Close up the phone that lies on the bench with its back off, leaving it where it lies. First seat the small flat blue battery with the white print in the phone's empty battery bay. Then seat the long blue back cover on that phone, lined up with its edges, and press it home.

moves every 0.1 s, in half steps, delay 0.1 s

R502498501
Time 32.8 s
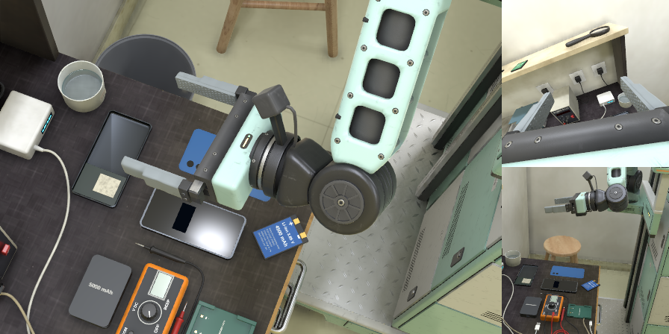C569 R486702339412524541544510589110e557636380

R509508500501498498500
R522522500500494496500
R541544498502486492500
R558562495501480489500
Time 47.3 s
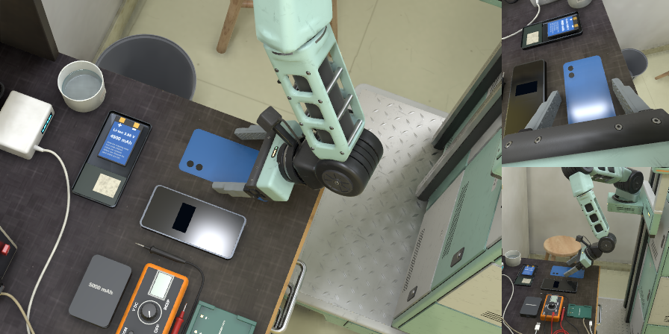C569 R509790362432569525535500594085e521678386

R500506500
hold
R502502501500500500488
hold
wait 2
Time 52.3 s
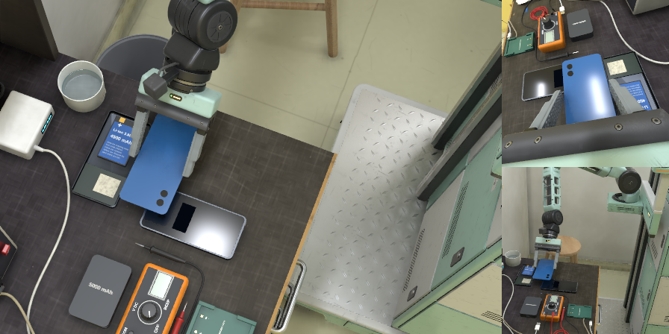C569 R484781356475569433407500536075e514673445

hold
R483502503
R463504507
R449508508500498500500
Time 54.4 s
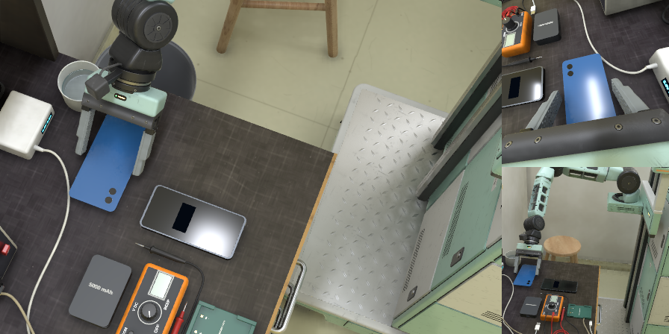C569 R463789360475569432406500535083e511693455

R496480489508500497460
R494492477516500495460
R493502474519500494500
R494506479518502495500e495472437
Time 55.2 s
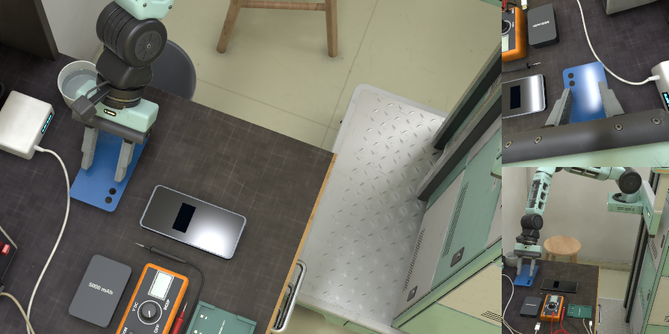C569 R462787355478579442407500535043e510683441

hold
hold
hold
R501504498
R501508498
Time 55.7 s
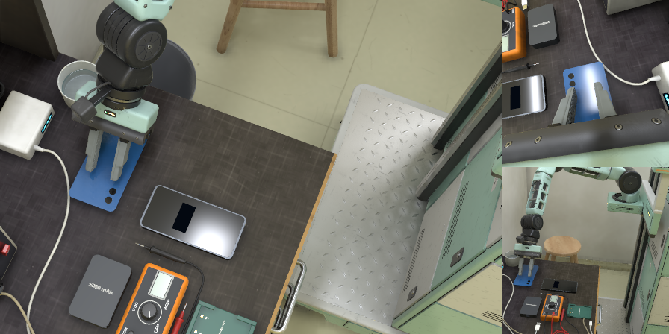C569 R462787355478579442406500535030e510683441

R503512499
R503512499
R504516500
R504522500
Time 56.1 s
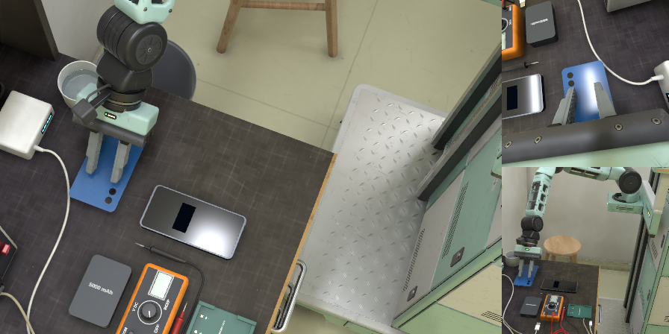C569 R462789355478578442407500535029e510685440

R506532501
R508538502
R508540502
hold
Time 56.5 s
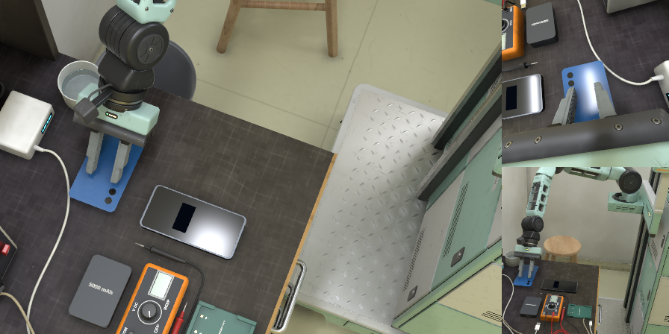C569 R462789355477577441407499536029e510686441

hold
R509542509
R513542515
R514542518
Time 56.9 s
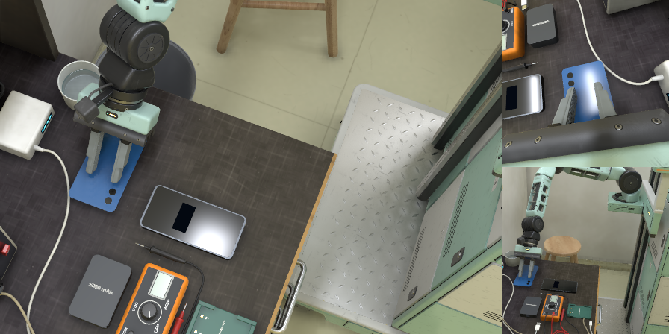C569 R462789355477576440407500536029e510686442

R513542520
R513542520
R513542520
R513542520
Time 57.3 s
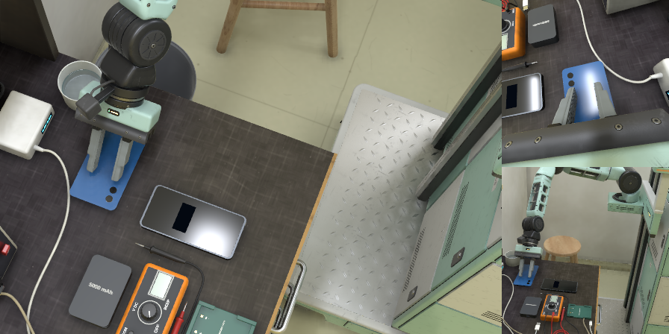C569 R462789356476576439407500536029e510687444

R514542518
R513542520
R513542520
hold
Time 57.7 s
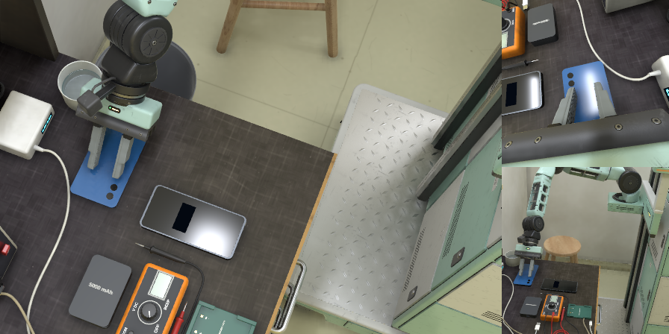C569 R462789357476575439407499536029e510687445

hold
R511542510
R507540504
R506532501
R506518501
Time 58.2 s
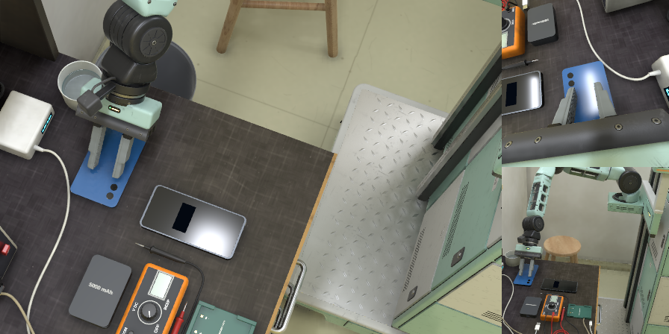C569 R462789357476576439407500536029e510687444

R504488500
R505460503508500497540
R506454514504500500540
R513474529503500499540
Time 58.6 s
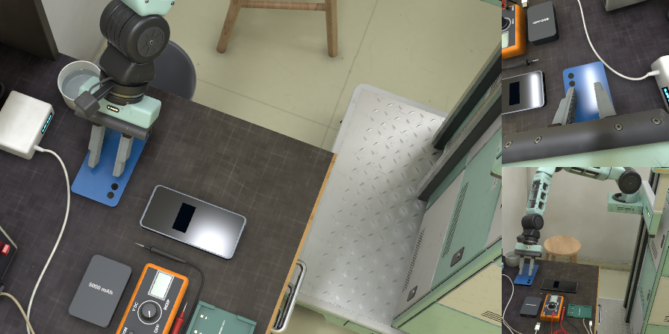C569 R462786357478578442407500536030e511682442

R511494528500500500540
R506498510500500500529
hold
hold
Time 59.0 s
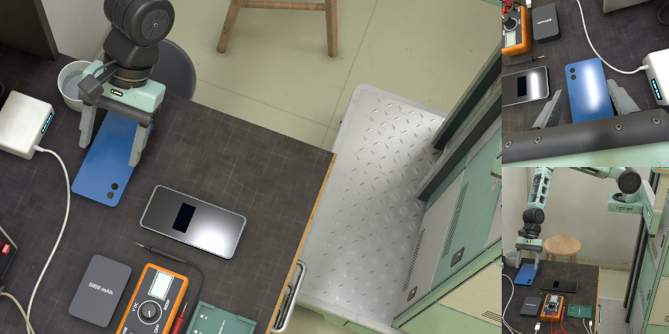C569 R464783361478579442407500536070e512678446

hold
hold
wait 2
R504516502
R504530502
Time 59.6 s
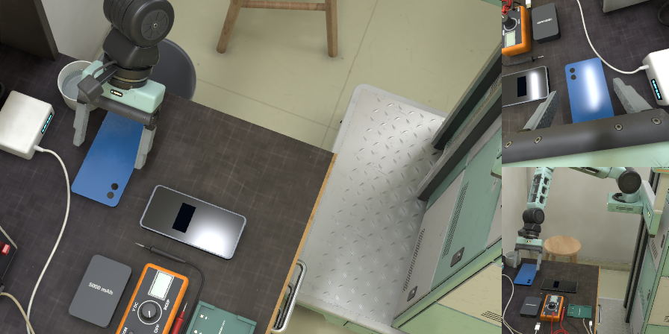C569 R464783361478579442407500536088e512678445

R504534502
R501524498
R501514498
hold
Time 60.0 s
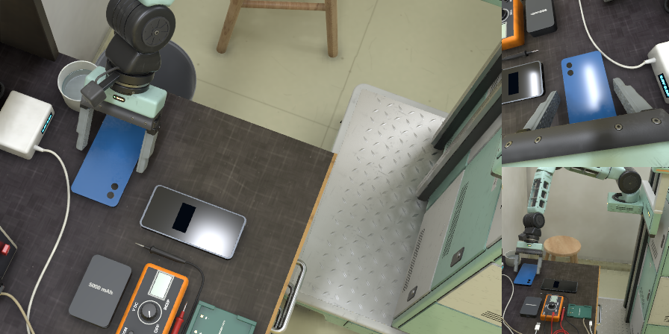C569 R464789361478579442407500536088e511682445

hold
R503498499500498500478
hold
R502500501500500500500
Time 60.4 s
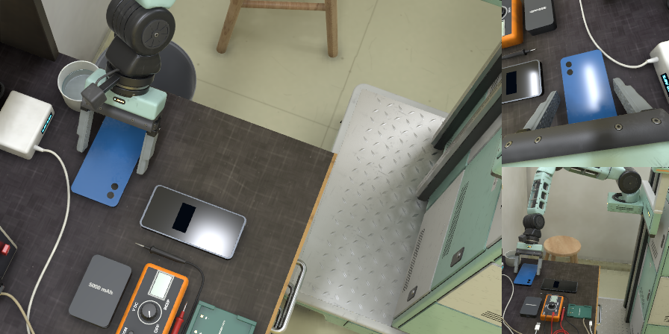C569 R464790361479579442406500535088e511683445

hold
R500498500
R501496498
R501492498
hold
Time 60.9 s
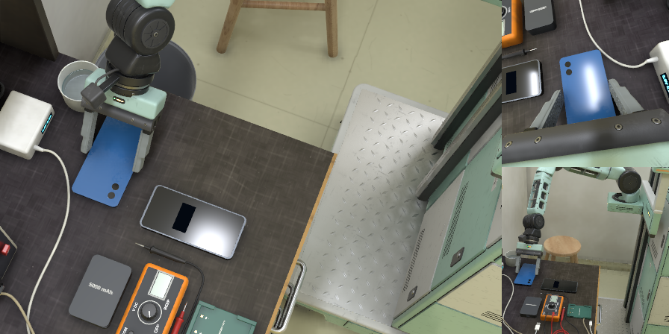C569 R464789361478579442406500535075e511683445

hold
hold
R502500501
R502504501500500500513
hold
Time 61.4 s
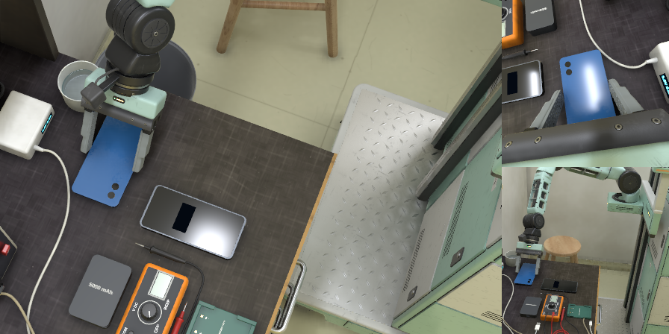C569 R464789361478579442406500535075e511682445

R501500498
hold
R503496499
R503480499
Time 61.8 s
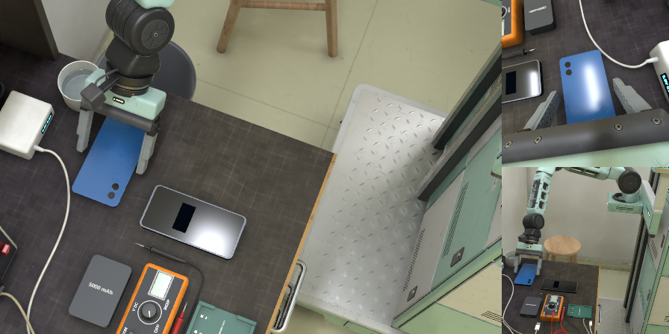C569 R464790361478579442406500535088e511683445

R504458500
R511432505496504503500
R522414511494508504500
R539410519488514507500
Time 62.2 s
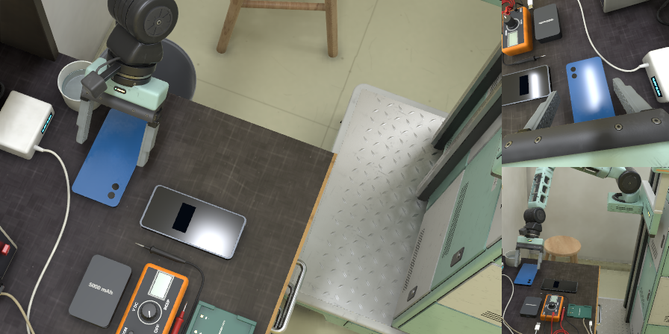C569 R466780362477578442407500537088e513677446

R557416526482518509500
R563424531480522508500
R561430530482520509500
R548444524488514507500
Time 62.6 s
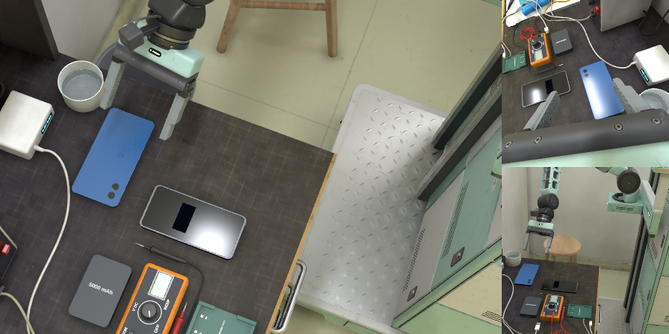C569 R476763367464569437413500549088e522659452

R535462515491510505500
R520480505
hold
hold
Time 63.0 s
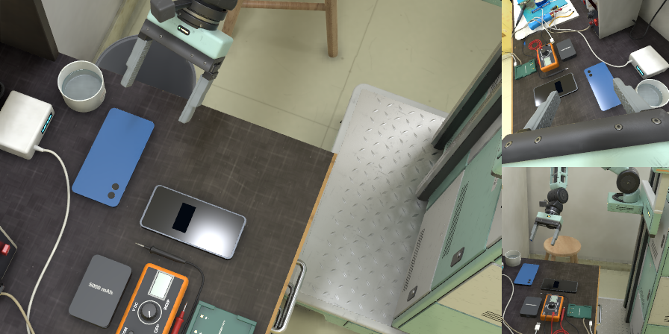C569 R482757371458564436416500554088e528651455

hold
hold
hold
hold
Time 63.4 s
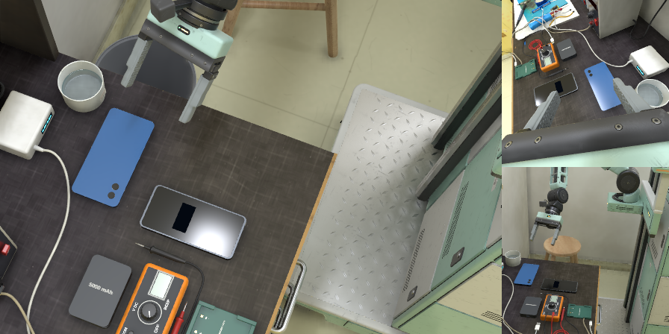C569 R482757370459564436416500554088e528651455

hold
hold
hold
hold
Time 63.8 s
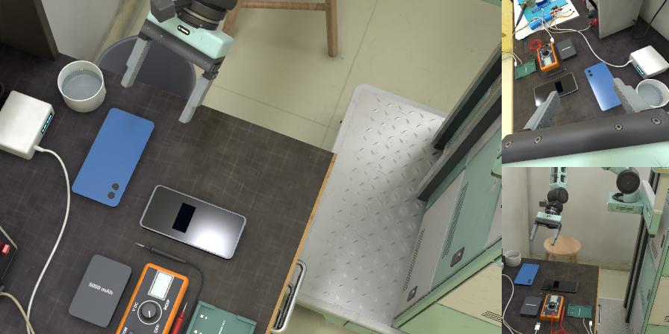C569 R482757370459564436416500554088e528651455

done
